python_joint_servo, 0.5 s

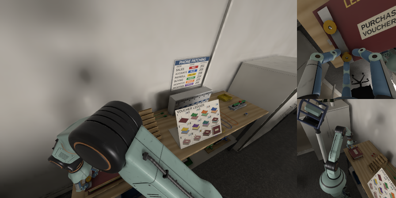R joints -47 38 97 -5 43 -165, 356 389 91, -1 -1 -100, -81 -58 1, 36, tips 0 -25 147, 23 13 146, -23 13 147. Torso joints 318. Base. Camera 49 174 738, 75 -33 -57, -40 -91 0
arm.servo_j([-0.824, 0.669, 1.686, -0.081, 0.749, -2.881])
arm.gripper.move(0.036)
arm.move_thumb(0.000, -0.025, 0.147)
arm.move_index(0.023, 0.013, 0.146)
arm.move_middle(-0.023, 0.013, 0.147)
torso.move(0.318)
base.move(0.000, 0.000, 0.000)

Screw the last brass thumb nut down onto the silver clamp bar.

arm.servo_j([-0.824, 0.665, 1.696, -0.083, 0.738, -2.973])
arm.gripper.move(0.016)
arm.move_thumb(0.000, -0.013, 0.147)
arm.move_index(0.013, 0.008, 0.147)
arm.move_middle(-0.012, 0.006, 0.147)
